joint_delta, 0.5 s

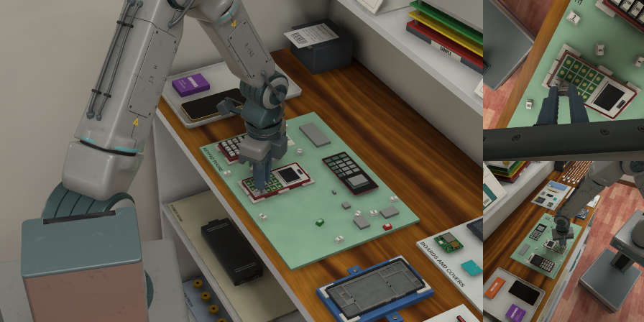R joints 38 36 -12 117 14 28 -111, 360 -328 49, 0 0 -100, 78 -63 0, 13. Torso joints 566. Base. Camera -818 -54 1094, 76 -15 -64, -19 -98 0

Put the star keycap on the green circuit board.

R555502619488357498150497 B500500500
